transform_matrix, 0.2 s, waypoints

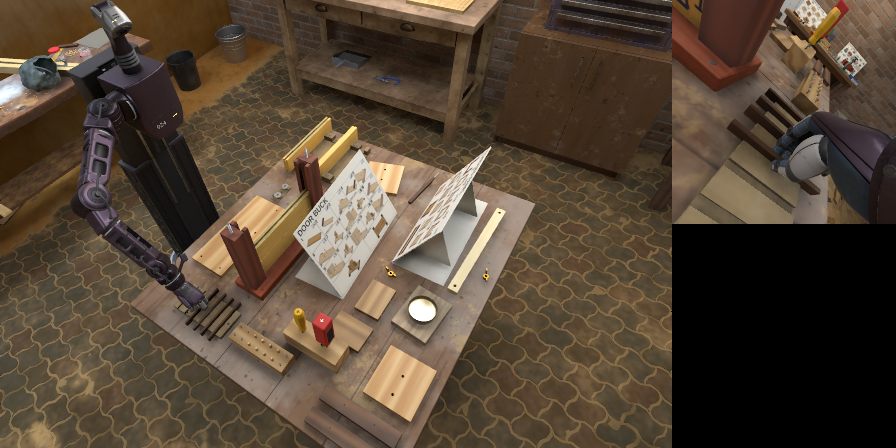R 533 -388 21, 0 0 -100, 100 0 0, 3, tips 12 31 104, 20 46 105, 6 46 105, -8 35 47, -17 34 45. Base. Camera 1366 -658 1232, -41 50 -77, 83 56 -8
matrix: -0.002 1.000 -0.003 0.533 1.000 0.002 0.002 -0.388 0.002 -0.003 -1.000 0.021; gripper: 0.003; thumb: 0.012 0.031 0.104; index: 0.020 0.046 0.105; middle: 0.006 0.046 0.105; ring: -0.008 0.035 0.047; little: -0.017 0.034 0.045
base: 0.000 0.000 0.000

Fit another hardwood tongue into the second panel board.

matrix: -0.002 1.000 -0.003 0.532 1.000 0.002 0.002 -0.384 0.002 -0.003 -1.000 0.044; gripper: 0.000; thumb: 0.014 0.044 0.100; index: 0.019 0.041 0.103; middle: 0.005 0.040 0.102; little: -0.017 0.034 0.046
